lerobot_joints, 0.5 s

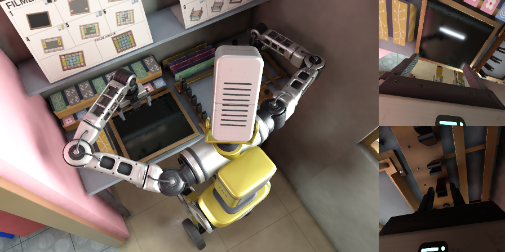R joints 74 78 -78 87 -93 86 -164, 416 -484 889, 0 0 -100, -11 -99 0, 38. L joints 110 44 -91 108 108 -98 64, 403 167 1053, 0 0 -100, 0 -100 0, 110. Torso joints 384. Base. Camera -214 311 2049, 39 -25 -89, -56 -83 -1
{"right_j1.pos": 74.2, "right_j2.pos": 77.9, "right_j3.pos": -78.4, "right_j4.pos": 87.2, "right_j5.pos": -93.2, "right_j6.pos": 86.2, "right_j7.pos": -164.3, "right_grip.pos": 35, "left_j1.pos": 110.3, "left_j2.pos": 44.3, "left_j3.pos": -91.1, "left_j4.pos": 107.6, "left_j5.pos": 107.9, "left_j6.pos": -97.9, "left_j7.pos": 64.5, "left_grip.pos": 100, "t1.pos": 383.8, "forward.pos": 0.0, "left.pos": 0.0, "turn_left.pos": 0.0}

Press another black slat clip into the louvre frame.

{"right_j1.pos": 73.2, "right_j2.pos": 77.7, "right_j3.pos": -78.7, "right_j4.pos": 86.9, "right_j5.pos": -93.4, "right_j6.pos": 84.9, "right_j7.pos": -164.4, "right_grip.pos": 0, "left_j1.pos": 110.3, "left_j2.pos": 44.3, "left_j3.pos": -91.1, "left_j4.pos": 107.6, "left_j5.pos": 107.9, "left_j6.pos": -97.9, "left_j7.pos": 64.5, "left_grip.pos": 100, "t1.pos": 383.8, "forward.pos": 0.0, "left.pos": -0.1, "turn_left.pos": 0.0}
